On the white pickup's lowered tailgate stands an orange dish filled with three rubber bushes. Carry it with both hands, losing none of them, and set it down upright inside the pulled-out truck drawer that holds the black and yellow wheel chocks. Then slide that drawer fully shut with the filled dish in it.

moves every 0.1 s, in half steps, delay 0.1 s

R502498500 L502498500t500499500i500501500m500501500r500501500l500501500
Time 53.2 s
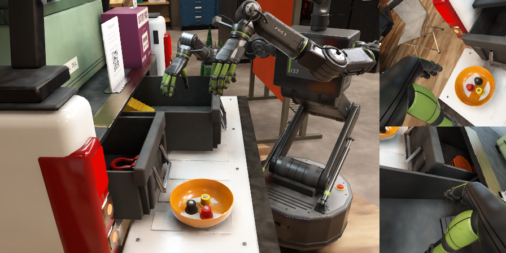C527 R485625585499600500438499421096t515488623i521606624m504606625r487607622l472604602e528613665 L525586488500600500562500578096t515512623i521394624m504394625r487393622l472396602e607575498

L502502508500504500500t500489501i500512501m500512500r500512500l500509505
L503508522502510500500t500491501i500508501r500512500l500508504e508500492
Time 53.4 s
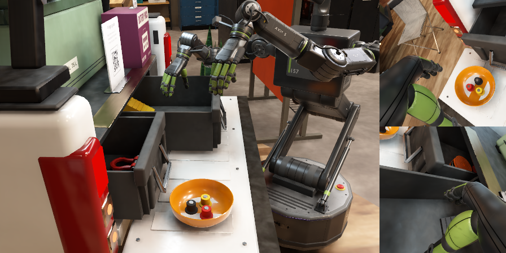C527 R485625585499600500438499421096t515488623i521606624m504606625r487607622l472604602e528613665 L525586489500600500563500577095t515508624i521399625m504397625r487397622l472398604e607576498

L503516536504516500500t500493501i500506500m500505500r500505500e514502486
L503520548506522500500m500499500r500503500l501503501e516500484
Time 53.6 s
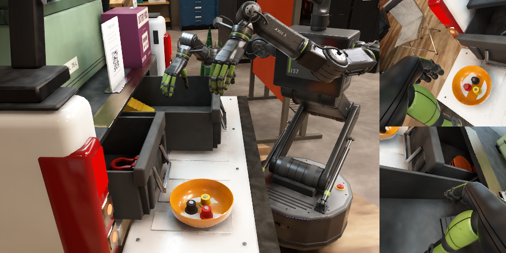C527 R485625585499600500438500421096t515488623i521606624m504606625r487607622l472604602e528613665 L525588493500600501568499574084t515503624i521404625m504404625r487404622l472406607e608576496

L502526558508528500500t500491501i500505501m500502500e516502484
R502496500 L502528566508532500500t500499500i500501500m500501500e514500486
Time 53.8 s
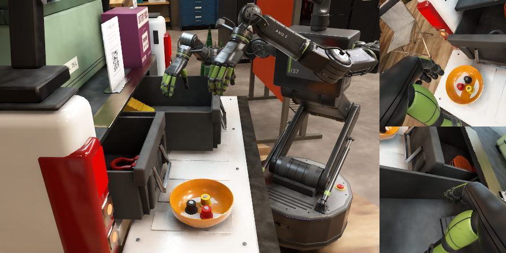C527 R485625585499600500438500421096t515488623i521606624m504606625r487607622l472604602e528613665 L525591499501600503575497566080t515500625i521406625m504404625r488405622l473408608e610576494

L502532570508534500500t500491501i500506501m500503500l499497499e512502488
L502532570508532500500t500502500i500499500m500501500e508496492
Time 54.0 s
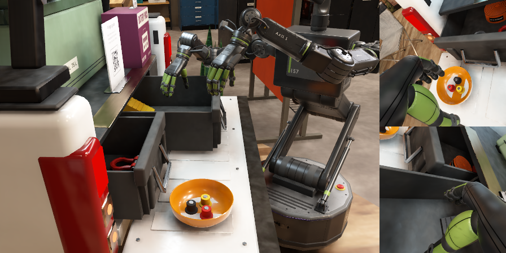C527 R485625585499600500438500421096t515488623i521606624m504606625r487607622l472604602e527613665 L525595507502600506583495556076t515497625i521408626m504405625r488406622l473408608e611576493

L502532570510532500500t500492500i500503500m500503500e508492494
L502532570510534500500t500486499i500506500m500505500e502492498
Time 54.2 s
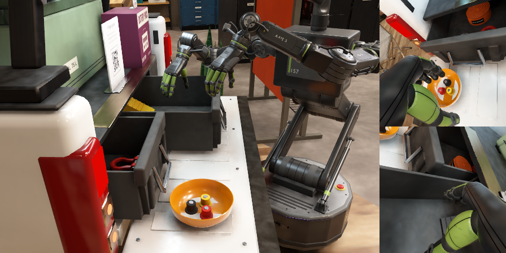C527 R485625585499600500438500421096t515488623i521606624m504606625r487607622l472604602e527613665 L525599515503600509589493545073t515495625i521408626m504406625r488406622l472406607e612575492

L500532570508534500500t501484499i500508500e500492502
L500532570508532500500t500510499i500496499m500499500e498490504
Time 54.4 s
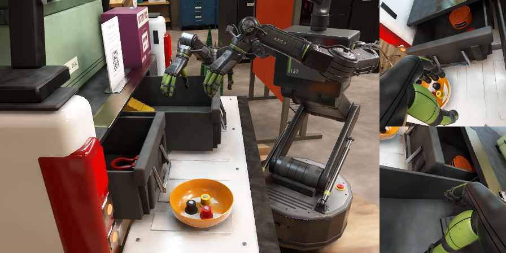C527 R485625585499600500438500421096t515488623i521606624m504606625r487607622l472604602e527613664 L525603523505599511594491533057t515484625i521414626m504410625r488406622l472405607e613574492

L502534570508532500500m500497500e496490506
L502532570510534500500e492488510
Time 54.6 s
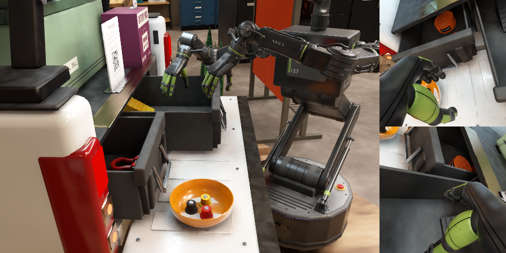C527 R485625585499600500438499421096t515488623i521606624m504606625r487607622l472604602e528613665 L525607530507599513597490521071t515494625i521409625m504408625r488406622l472405607e612573492

L502534570510534500500e488490514
L500532570508532500500e483490520
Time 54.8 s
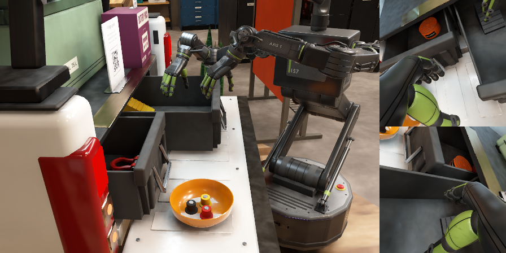C527 R485625585499600500438500421096t515488623i521606624m504606625r487607622l472604602e527613665 L525611538510598516599489508077t515499624i521407625m504407625r488406622l472405607e611572494

L500532570508532500500e481496523
L500532570508532500500e477510525
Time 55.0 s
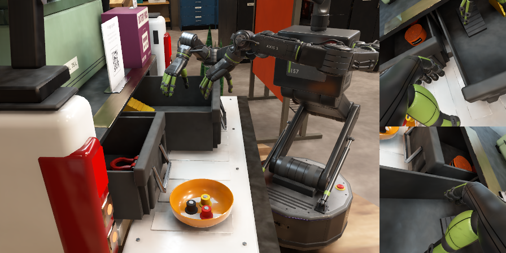C527 R485625585499600500438499421096t515488623i521606624m504606625r487607622l472604602e527613665 L525614546512598517599488496077t515499624i521407625m504407625r488406622l472405607e609571496

L502534570508534500500e475528525
L502534570508534500500
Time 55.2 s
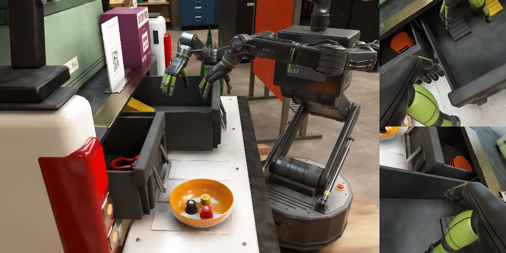C527 R485625585499600500438499421096t515488623i521606624m504606625r487607622l472604602e527613665 L526618554515597518598488483077t515500624i521407625m504407625r488406622l472405607e607574499

L500538566508530500500
L502544560508528500500
